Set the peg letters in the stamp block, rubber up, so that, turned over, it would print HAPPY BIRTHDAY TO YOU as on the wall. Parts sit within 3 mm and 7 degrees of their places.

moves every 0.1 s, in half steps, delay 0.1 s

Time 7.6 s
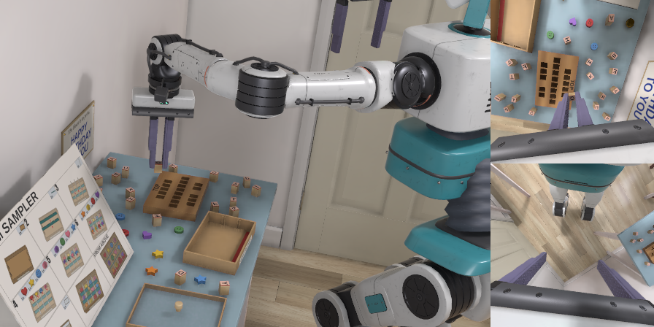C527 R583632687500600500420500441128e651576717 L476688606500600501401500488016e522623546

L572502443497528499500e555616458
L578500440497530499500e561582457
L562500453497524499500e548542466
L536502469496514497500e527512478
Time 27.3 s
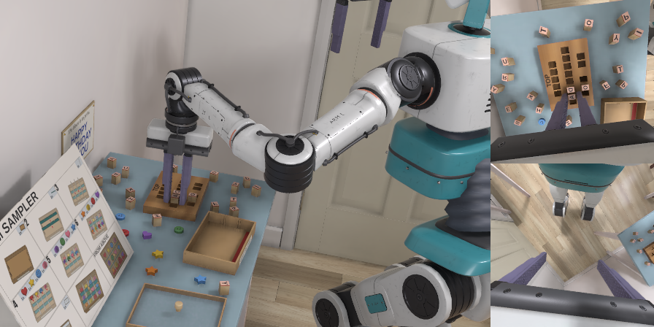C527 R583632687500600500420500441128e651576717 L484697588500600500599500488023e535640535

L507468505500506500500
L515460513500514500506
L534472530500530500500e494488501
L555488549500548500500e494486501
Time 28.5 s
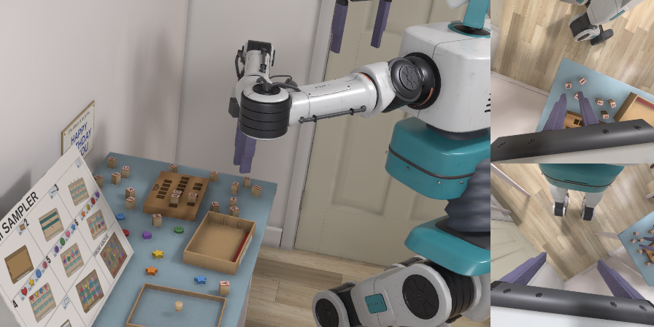C527 R583632687500600500420500441128e651576717 L522690622499600499530499405029e521619547

L513516514502512499500
L504526505
L498526501502500499500
L498518501
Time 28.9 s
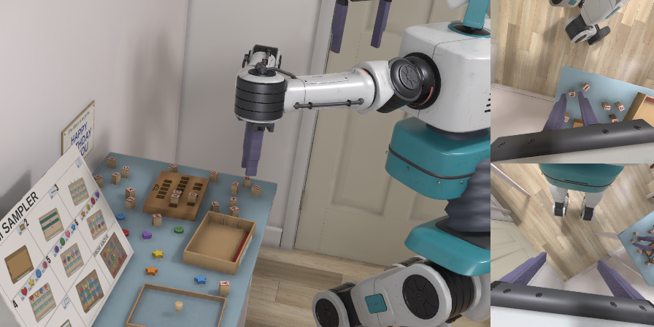C527 R583632687500600500420500441128e651576717 L523694623500600500524500403029e520617549

L500510500
hold
hold
hold
L498508501
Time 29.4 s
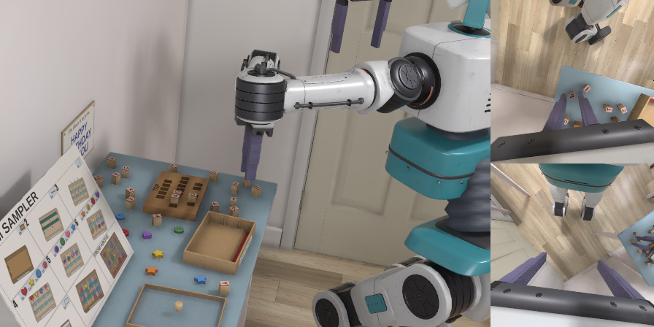C527 R583632687500600500420500441128e651576717 L523695623500600500525500403029e520617549

L498516501
L500520500
L500518500500500500471
L500510500
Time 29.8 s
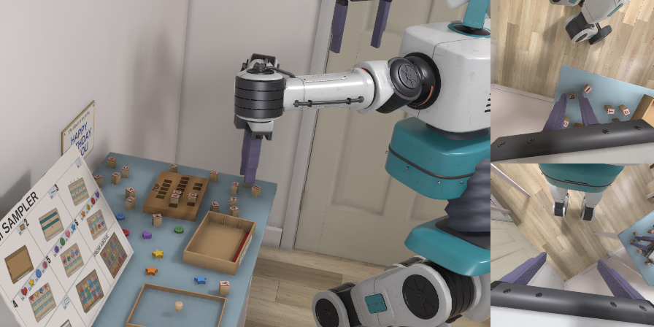C527 R583632687500600500420500441128e651576717 L523699623500600500525500403029e519616550

hold
hold
hold
hold
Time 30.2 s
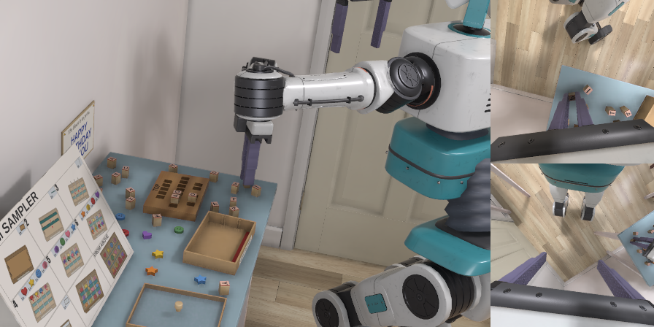C527 R583632687500600500420500441128e651576717 L523700623500600500525500403016e519616550

L500498500
L500490500
L500476500
L495456498500506500500
L486444494500516500500
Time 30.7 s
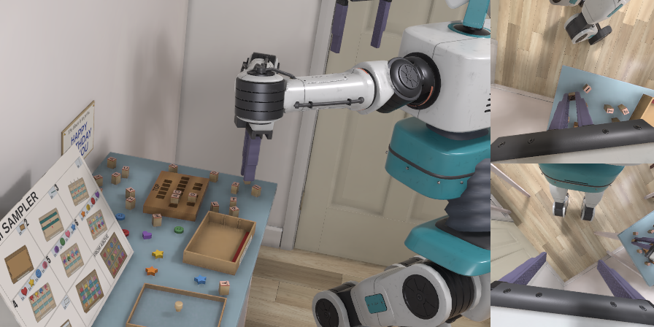C527 R583632687500600500420500441128e651576717 L523694623500600500523500403016e520617548

L469458482500538500500
L449478471498562501500
L433492463498578501500e517528476
L426500458498588501500e517524481
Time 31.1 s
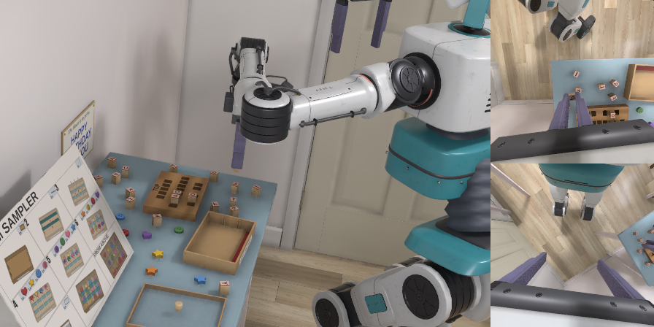C527 R583632687500600500420500441128e651576717 L512687618500600501480501402016e524625543

L423502455498592501500e516528483
L421500456499596503500e514520487
L421500456499598503500e506508495
L420502454499598503500
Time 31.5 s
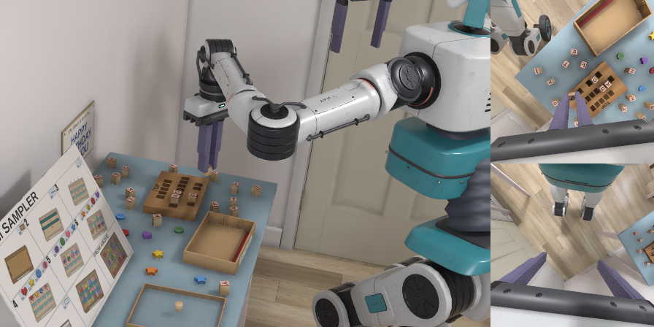C527 R583632687500600500420500441128e651576717 L495688608501600501420501440016e527629540

L419500457499594503500
L423500459499590503500
L440500467499574503500
L461502479499548503500
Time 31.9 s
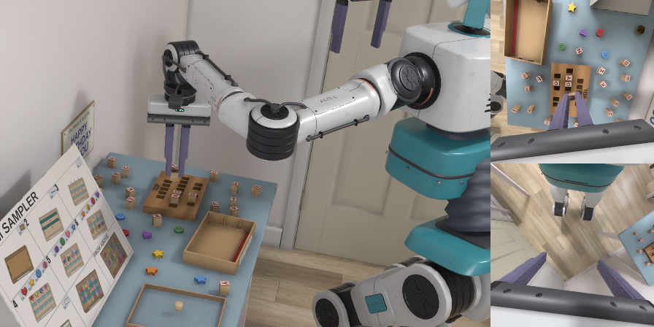C527 R583632687500600500420500441128e651576717 L479688598501600501400501505016e526629541

L478506491499526503500
L491516495
L497522499
L500522500
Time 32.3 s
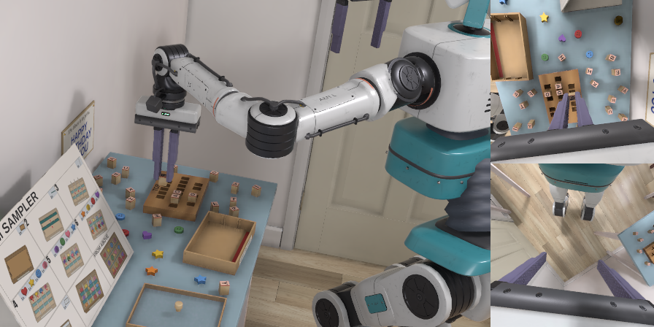C527 R583632687500600500420500441128e651576717 L477691597500600500401500513016e526628541

L500516500
hold
hold
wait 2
L501504502
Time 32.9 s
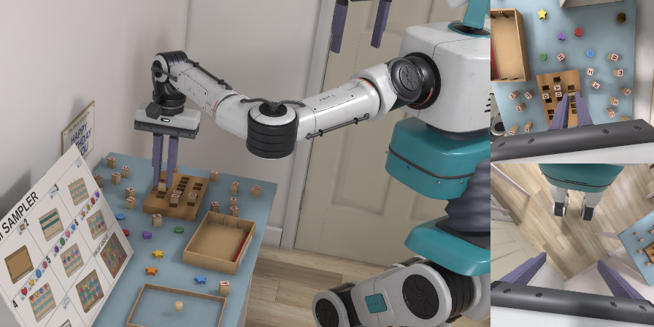C527 R583632687500600500420500441128e651576717 L477693597500600500401500512016e526628541

L501508502
L501510502
L500514500
L500518500
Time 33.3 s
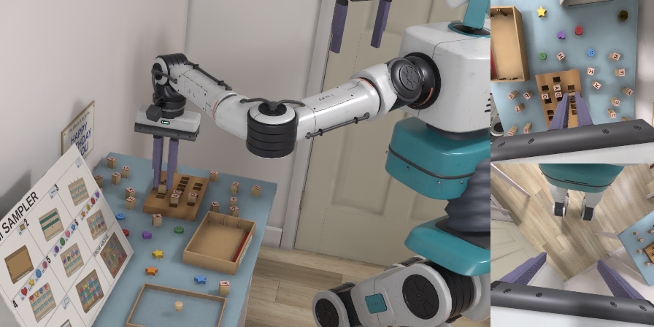C527 R583632687500600500420500441128e651576717 L477695598500600500401500512016e526628541

L502520499
L505528496
L506536495
L505534493
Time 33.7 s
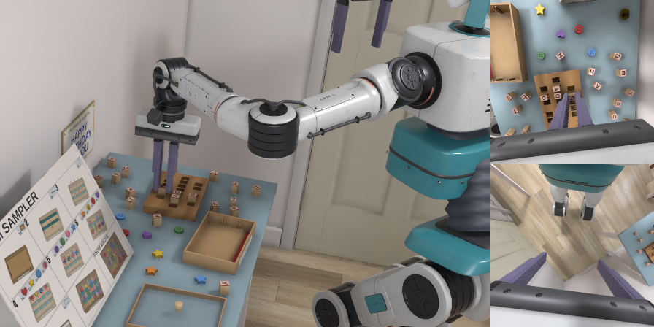C527 R583632687500600500420500441128e651576717 L477697597499600500401499512016e527629540

hold
hold
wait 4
L503516496
L502504499499500498510
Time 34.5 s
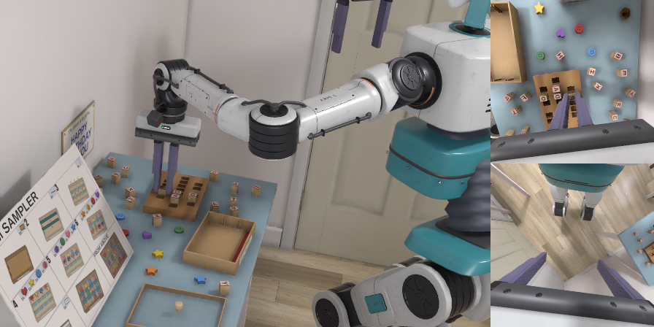C527 R583632687500600500420500441128e651576717 L477697597499600500401499512016e527629541

L500502500499500498507
hold
hold
hold
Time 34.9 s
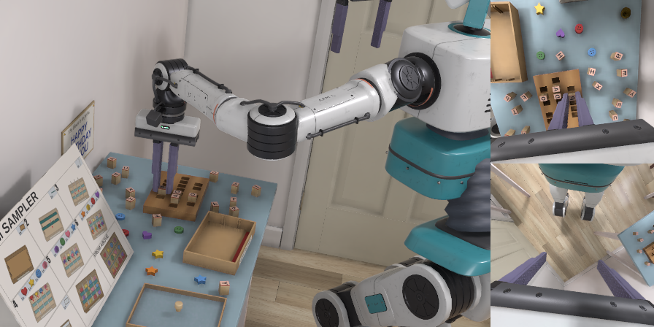C527 R583632687500600500420500441128e651576717 L477697597500600500401500512023e526629541

hold
L500498500
L500488500
L498476501500498500500
L485466505499490503500
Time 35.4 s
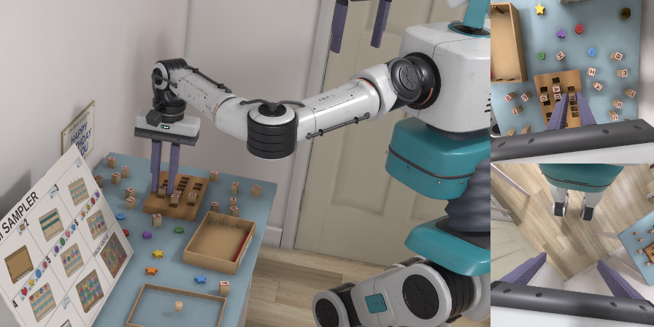C527 R583632687500600500420500441128e651576717 L477695597500600500401500512023e526629541

L465464510496478506511
L431478518492454511500
L399492526489434519500e449400578
L383498530490424525500e450408604
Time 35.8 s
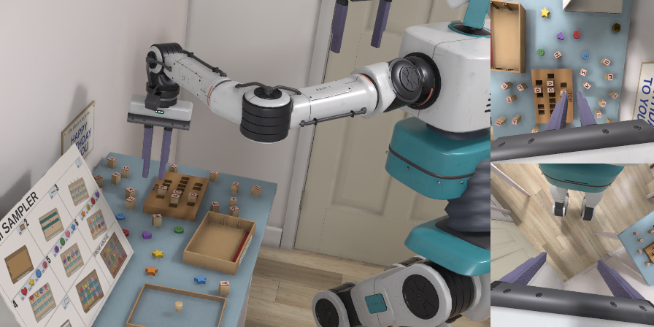C527 R583632687500600500420500441128e651576717 L465689600494600495401493486031e519614552

L385502533494424525500e457428623
L404500526498438523500e472456607
L434500519500458518500e485480576
L467510509501478511500e493492541
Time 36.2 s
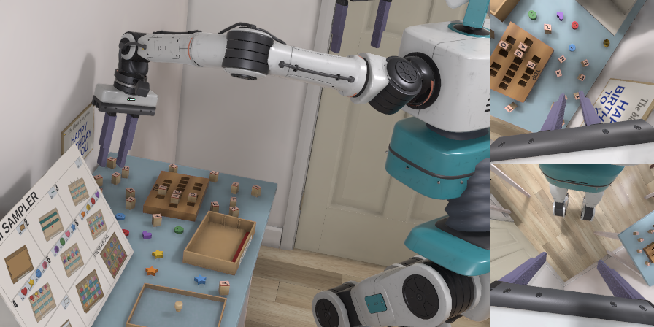C527 R583633687500600500420500441128e651576717 L443689607483597484423477441034e512603575

L487520502e497498517
L497524499
L500522500
L500512500
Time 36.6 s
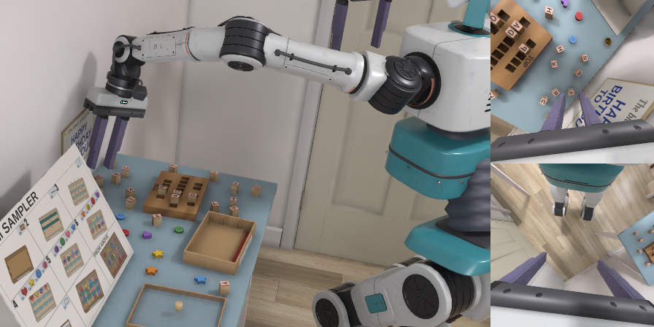C527 R583632687500600500420500441128e651576717 L440693607481597483427475436034e511603578

hold
L500500500
hold
L500502500
L499510498
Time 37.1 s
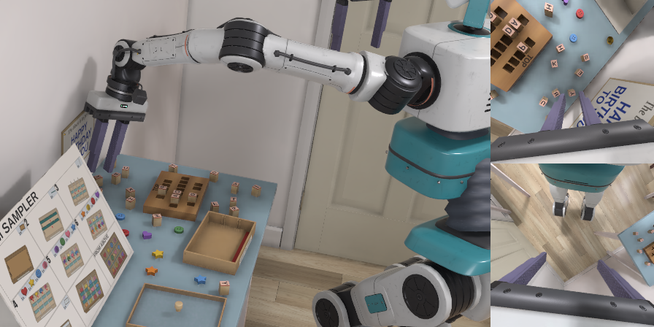C527 R583632687500600500420500441128e651576717 L440694607481597483427475436034e511604578

L498520496
L496524495e498502514
L496522495498500501466
hold
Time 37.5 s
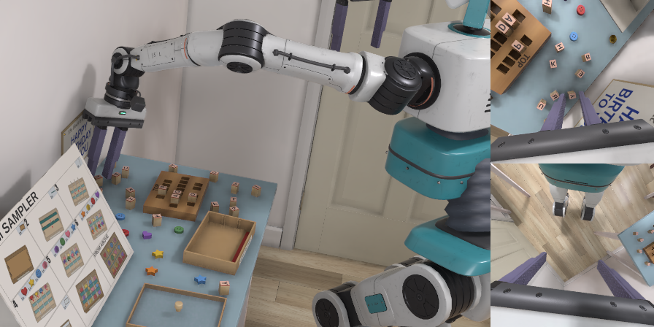C527 R583632687500600500420500441128e651576717 L439699606481597483427474437034e511605580

L500504500
hold
hold
hold
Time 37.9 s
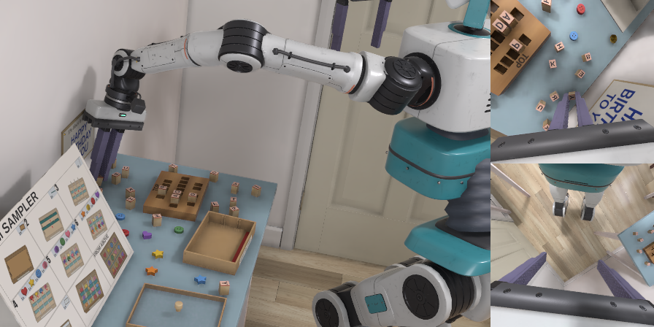C527 R583632687500600500420500441128e651576717 L439699606480596482427474437016e511605580

L500500500
L500492500
L500478500
L502456499503496501500
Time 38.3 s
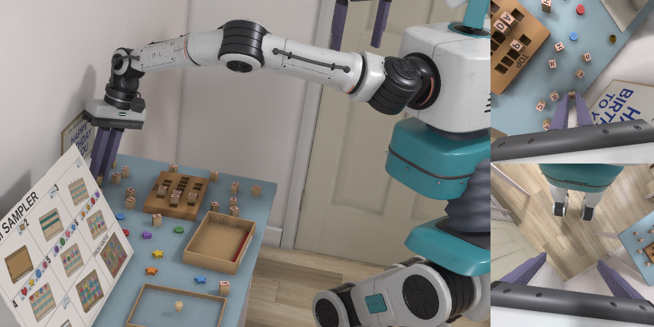C527 R583632687500600500420500441128e651576717 L439697606480597483427474437016e511604579

L507442497504486500500
L522454490510464502500
L535476485515440504500
L544490481518420505500
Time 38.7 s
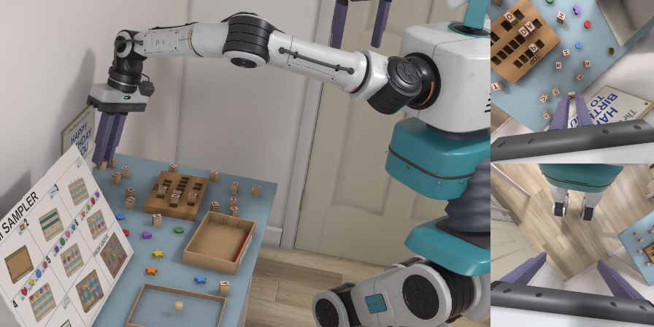C527 R583632687500600500420500441128e651576717 L444688604482597485448478418016e513600571

L552496479521408503500
L557500479521402503500
L556502478519402502500
L552502479517406498500
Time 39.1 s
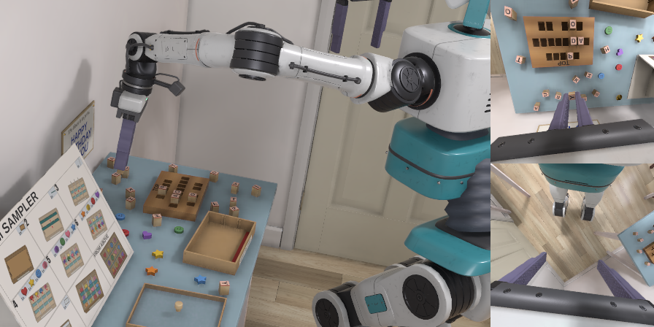C527 R583632687500600500420500441128e651576717 L456687600488599490517493402016e518603557

L550500480514410498500e520576439
L551500482512410497500e526624443
L552502479512406497500e528642462
L551502478511406495500e533616475
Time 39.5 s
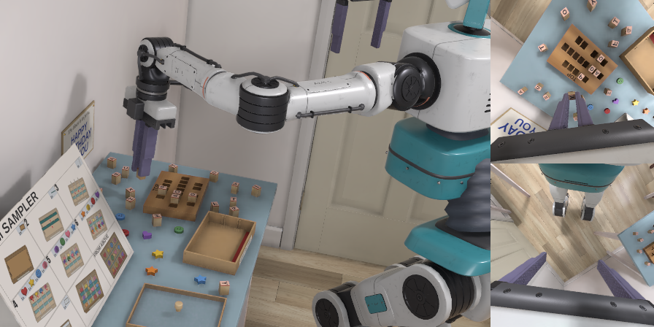C527 R583632687500600500420500441128e651576717 L469687596496600497582502443016e523628545

L550502476508410494500e530576483
L540502481504430494500e523538484
L523502489503456496500e515512486
L513508494501476497500
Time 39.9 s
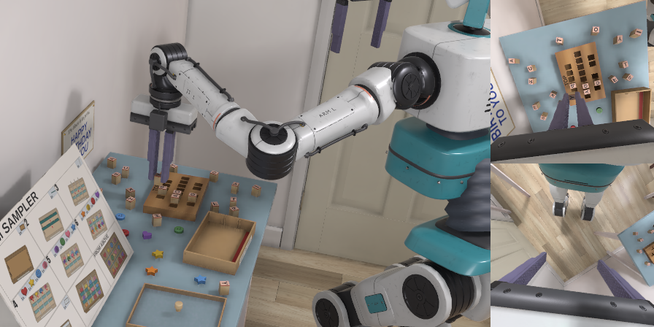C527 R583632687500600500420500441128e651576717 L476688592499600500599501486016e528639542

L505518497
L500522500
L498522501
L500516500
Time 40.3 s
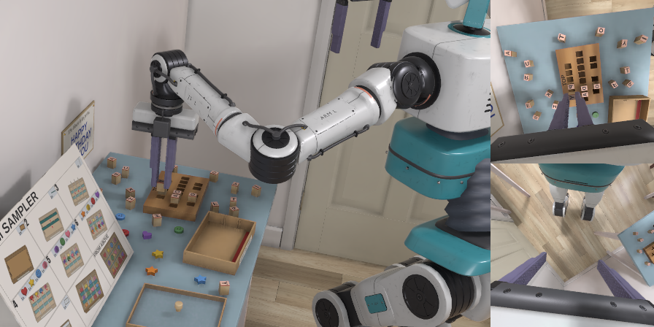C527 R583632687500600500420500441128e651576717 L476693592500600500599500487016e529640541

hold
hold
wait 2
L498502501
L499506503
